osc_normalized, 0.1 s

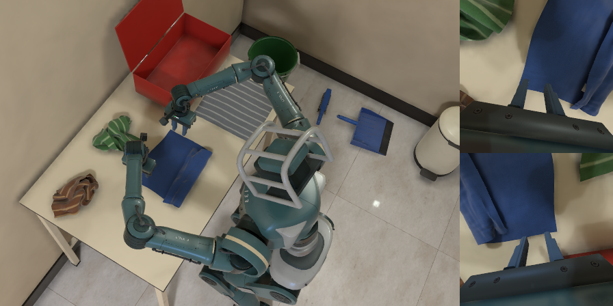R 505 -143 55, -1 10 -100, 100 1 -1, 33. L 524 78 50, 2 -10 -100, -99 -12 0, 32. Base. Camera -59 686 1758, 18 -44 -88, -86 -50 7

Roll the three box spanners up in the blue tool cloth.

[0.043, 0.035, -0.020, 0.000, 0.000, 0.000, 0.40, 0.012, 0.013, -0.001, -0.004, -0.005, -0.056, 0.42, 0.000, 0.000, 0.000]
